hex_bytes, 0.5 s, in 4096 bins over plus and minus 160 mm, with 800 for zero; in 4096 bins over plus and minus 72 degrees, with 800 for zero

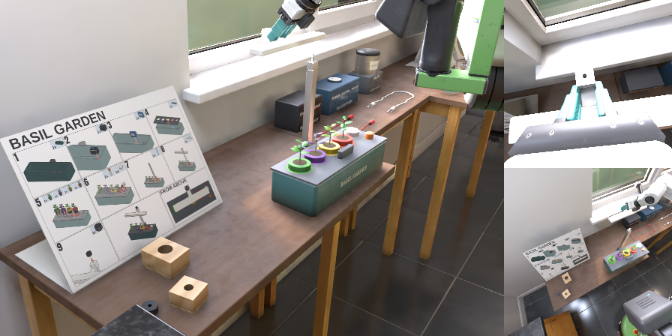R 73 267 1360, -51 76 40, 62 0 78, 29. Base. Camera 604, 1 44 90, 100 -2 0

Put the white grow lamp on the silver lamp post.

4F77A23297FE800809D61800800800
